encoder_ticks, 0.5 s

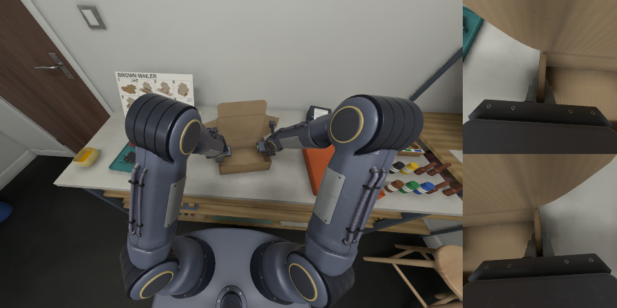R joints -23 37 -20 108 -36 11 30, 551 -142 39, 50 7 -87, 15 -99 0, 9. L joints -46 46 -32 110 -48 14 75, 517 85 26, 49 8 -87, 15 -99 0, 9. Torso joints 422. Base. Camera 47 3 648, 61 3 -79, 4 -100 0
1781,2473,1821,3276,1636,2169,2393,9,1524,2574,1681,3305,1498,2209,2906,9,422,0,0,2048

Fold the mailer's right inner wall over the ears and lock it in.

1777,2515,1798,3277,1634,2122,2405,24,1518,2582,1673,3305,1494,2200,2911,7,421,0,0,2048
